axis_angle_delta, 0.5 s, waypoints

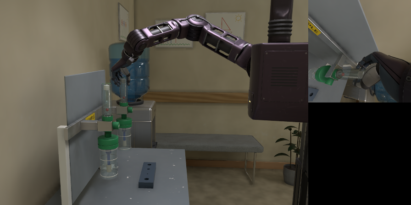R 605 -135 419, -4 -42 -91, 100 -9 0, 26, tips 8 18 104, 18 56 105, 3 56 105, -11 52 102, -23 53 92. Base. Camera 201 869 519, 26 -95 -16, -97 -26 0

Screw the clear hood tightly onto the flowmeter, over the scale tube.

position: 0.1 0.0 0.1; rotation: -0.01 0.00 -1.00 27.7; gripper: 1.1; thumb: 1.1 2.1 -0.6; index: -0.1 -1.0 -0.3; middle: 0.0 -0.6 -0.2; ring: 0.0 0.0 0.0; little: 0.0 0.0 0.0
base: 0.0 0.0 0.0
